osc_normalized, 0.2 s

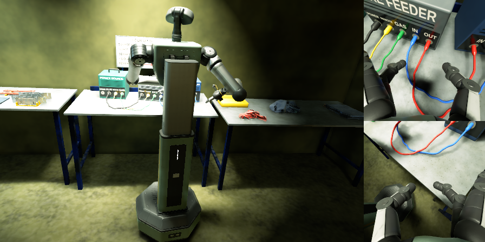R 305 -387 1002, 58 44 -68, 61 -79 0, 35, tips 0 -27 145, 23 101 131, 0 26 147, -23 102 129. L 555 -83 1030, 75 0 -67, 0 -100 -1, 74, tips 0 47 145, 23 -102 129, 0 -45 147, -23 -102 129. Base. Camera -1509 385 1669, 87 -26 -41, -25 -96 7

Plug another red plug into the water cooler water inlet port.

done
